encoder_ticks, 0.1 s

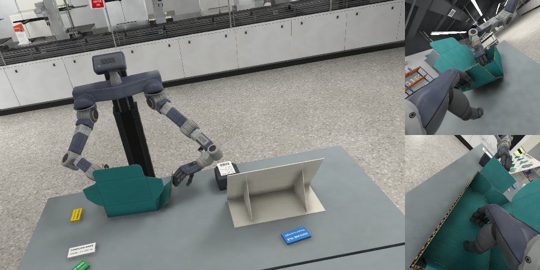R joints 23 61 -60 60 79 -73 -55, 582 -63 817, 3 0 -100, 20 98 0, 50, tips 13 14 124, 21 79 125, 4 79 125, -12 80 122, -28 82 109. L joints 29 69 -39 20 103 -95 -98, 622 227 872, 8 -50 -86, -13 85 -51, 61, tips 15 -8 124, 21 -85 125, 4 -84 126, -12 -85 122, -27 -88 109. Torso joints 504. Base. Camera 2021 159 1932, -86 13 -50, 23 96 -14
2306,2744,1360,2731,2946,1212,1428,50,13,14,124,21,79,125,4,79,125,-12,80,122,-28,82,109,2377,2835,1604,2273,3218,966,935,61,15,-8,124,21,-85,125,4,-84,126,-12,-85,122,-27,-88,109,504,0,0,2048

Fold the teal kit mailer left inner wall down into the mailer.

2310,2711,1351,2714,2944,1227,1407,49,33,15,125,22,79,126,4,79,125,-12,80,122,-28,82,109,2349,2846,1591,2271,3273,958,949,61,15,-8,125,21,-84,125,4,-84,125,-12,-85,122,-27,-88,109,501,0,0,2048
